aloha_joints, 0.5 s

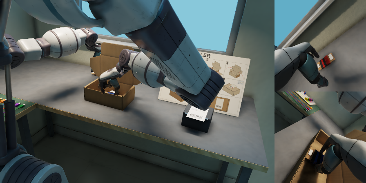R joints 47 29 -64 91 66 -53 -42, 604 31 36, 13 1 -99, 9 100 2, 33, tips 21 20 153, 22 91 155, 9 56 79. L joints 48 22 -36 69 15 -64 25, 855 233 81, 0 15 -99, -100 -1 -1, 65, tips 21 0 153, 21 -116 155, 9 -55 93. Torso joints 568. Base. Camera -349 -413 575, 86 26 -44, 31 -95 5
[0.830, 0.376, -0.632, 1.202, 0.258, -1.110, 0.434, 0.55, 0.021, 0.000, 0.153, 0.021, -0.116, 0.155, 0.009, -0.055, 0.093, 0.823, 0.514, -1.115, 1.586, 1.156, -0.918, -0.727, 0.28, 0.021, 0.020, 0.153, 0.022, 0.091, 0.155, 0.009, 0.056, 0.079, 0.568, 0.000, 0.000, 0.000]

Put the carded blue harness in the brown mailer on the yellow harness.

[0.831, 0.376, -0.632, 1.202, 0.258, -1.111, 0.435, 0.55, 0.021, 0.000, 0.153, 0.021, -0.117, 0.155, 0.009, -0.055, 0.093, 0.822, 0.515, -1.114, 1.586, 1.156, -0.916, -0.729, 0.29, 0.021, 0.019, 0.153, 0.022, 0.091, 0.155, 0.009, 0.056, 0.079, 0.568, 0.000, 0.000, 0.000]
